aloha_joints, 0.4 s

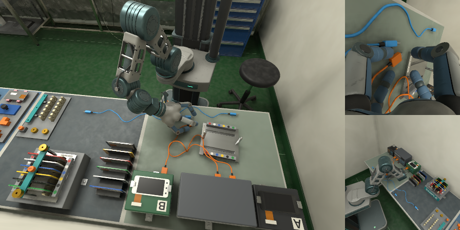R joints 10 2 23 129 -60 44 -43, 430 162 36, -32 70 -64, 46 71 54, 52, tips 0 -36 157, 35 0 158, 0 35 157, -35 0 157. Torso joints 519. Base. Camera 822 217 689, -51 -18 -84, -34 94 0
[0.168, 0.033, 0.405, 2.258, -1.046, 0.771, -0.751, 0.32, 0.000, -0.036, 0.157, 0.035, 0.000, 0.158, 0.000, 0.035, 0.157, -0.035, 0.000, 0.157, 0.519, 0.000, 0.000, 0.000]

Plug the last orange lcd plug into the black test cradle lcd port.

[0.141, 0.027, 0.414, 2.253, -1.042, 0.746, -0.736, 0.33, 0.000, -0.035, 0.158, 0.036, 0.000, 0.158, 0.000, 0.035, 0.157, -0.035, 0.000, 0.157, 0.519, 0.000, 0.000, 0.000]
